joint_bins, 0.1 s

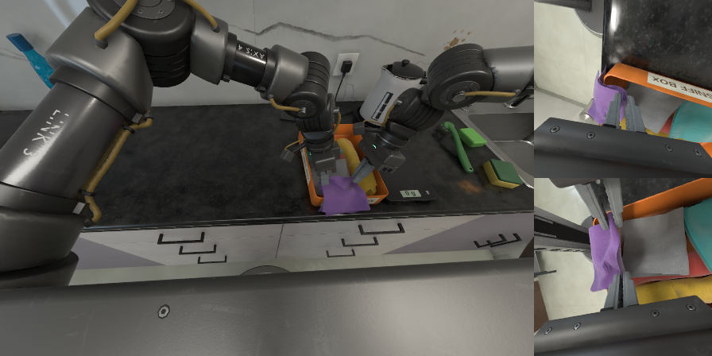R joints 117 52 -122 123 -61 25 71, 398 -282 89, -20 29 -94, 98 3 -20, 4. L joints 111 -16 -113 87 -40 28 -67, 399 -185 89, -20 -29 -93, 98 -3 -20, 10. Torso joints 688. Base. Head -3 56. Camera 121 -4 521, 56 -3 -83, -5 -100 0

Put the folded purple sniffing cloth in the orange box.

127 126 128 123 128 129 125 0 127 128 126 124 128 129 125 13 128 128 128 128 128 128
